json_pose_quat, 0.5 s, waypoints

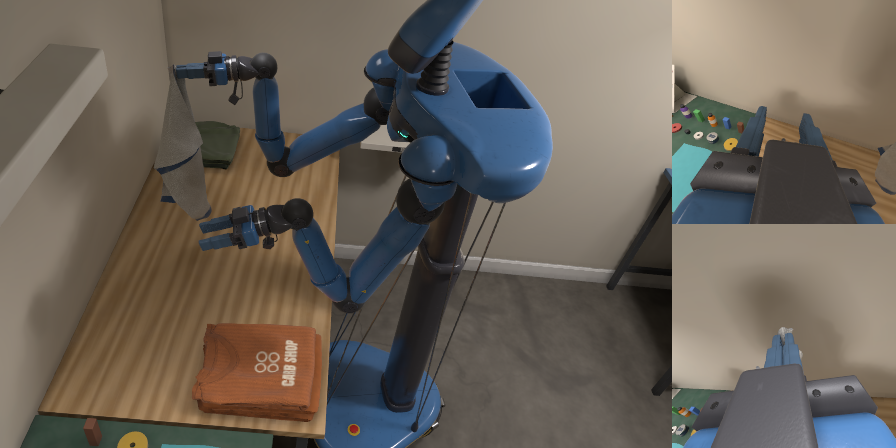R 644 -271 721, 100 -1 -10, -1 -100 0, 5. L 578 188 538, 96 1 -28, 1 -100 0, 49. Base. Camera 505 1198 1479, -17 -73 -66, -98 14 10
{"right": {"position": [0.644, -0.271, 0.721], "rotation": [0.005, 0.741, -0.004, 0.672], "gripper": 0.005}, "left": {"position": [0.578, 0.188, 0.538], "rotation": [0.001, -0.799, -0.003, -0.601], "gripper": 0.049}, "base": [0.000, 0.000, 0.000]}

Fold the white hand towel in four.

{"right": {"position": [0.643, -0.270, 0.722], "rotation": [0.006, 0.740, -0.004, 0.672], "gripper": 0.007}, "left": {"position": [0.577, 0.189, 0.538], "rotation": [0.001, -0.799, -0.003, -0.602]}, "base": [-0.034, -0.066, -0.154]}
